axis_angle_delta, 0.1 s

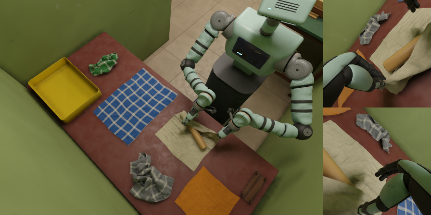R 516 -22 101, -1 0 -100, 98 -17 -1, 66, tips 13 0 105, 18 79 105, 4 78 105. L 478 164 111, 0 0 -100, -99 13 0, 0, tips 12 -37 104, 18 -40 105, 3 -36 105. Base. Camera 927 111 1178, -30 -27 -91, -68 73 1

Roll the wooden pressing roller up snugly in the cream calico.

right position: 0.0 0.0 0.0; gripper: 6.6; thumb: 0.0 0.0 0.0; index: 0.0 0.0 0.0; middle: 0.0 0.0 0.0
left position: -1.2 0.0 -0.4; rotation: -0.05 0.05 1.00 1.0; thumb: 0.6 -3.4 -2.1; index: -0.4 2.3 -1.4; middle: 0.2 1.1 -0.7
base: 0.0 0.0 0.0
